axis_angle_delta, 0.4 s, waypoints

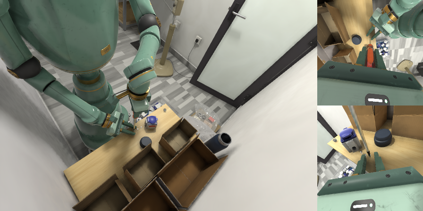R 380 -138 767, 85 32 -42, 34 -94 -2, 24. L 380 -143 964, 0 0 -100, -72 69 0, 23. Base. Camera 504 -408 1461, -9 57 -82, 88 43 20

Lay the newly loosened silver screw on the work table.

right position: 0.0 0.0 0.0; rotation: -0.99 -0.11 -0.03 0.1
left position: -0.1 0.0 -0.4; rotation: -0.01 0.02 -1.00 3.2; gripper: 0.0
base: 0.0 0.0 0.0
